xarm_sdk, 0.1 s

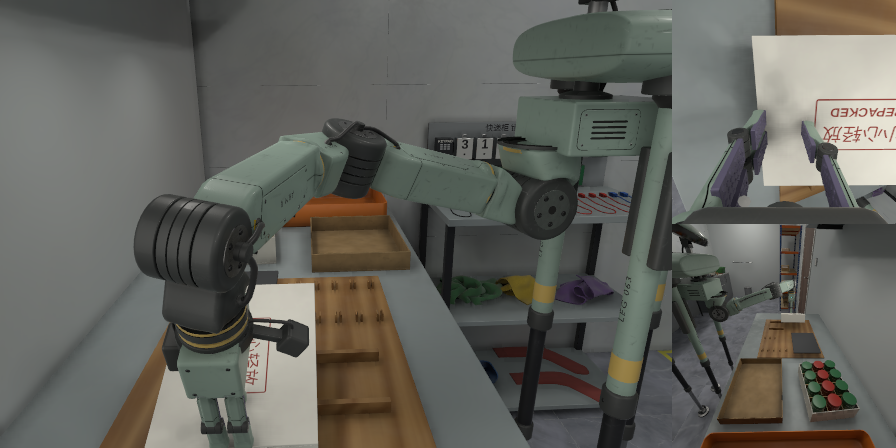R 701 348 86, 0 -36 -93, -1 -93 36, 40. Base. Camera 610 796 440, -5 -95 -30, -100 6 -1
arm.set_servo_cartesian([701.0, 348.1, 85.7, 159.1, -0.3, -0.7])
arm.set_gripper_position(283)
base.move(0.0, 0.0, 0.0)

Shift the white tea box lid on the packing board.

arm.set_servo_cartesian([701.6, 337.8, 84.6, 165.3, 0.4, -0.7])
arm.set_gripper_position(284)
base.move(0.0, -0.1, 0.0)
